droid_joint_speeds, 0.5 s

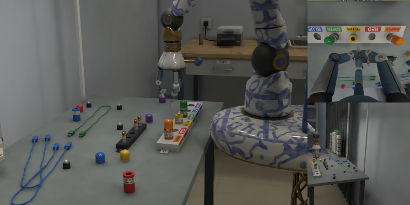R joints -34 7 -40 132 6 42 -71, 373 -24 135, 1 0 -100, 50 87 0, 8, tips 0 -12 146, 10 6 146, -11 7 145. Torso joints 508. Base. Camera 61 1266 489, 27 -92 -28, -96 -28 -2

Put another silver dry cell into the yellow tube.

[0.07, -0.03, -0.03, 0.11, -0.01, -0.09, -0.10, 1.00, 0.000, 0.000, 0.000, 0.000, 0.000, 0.000, 0.000, 0.000, 0.000, 0.000, 0.000, 0.000, 0.000]
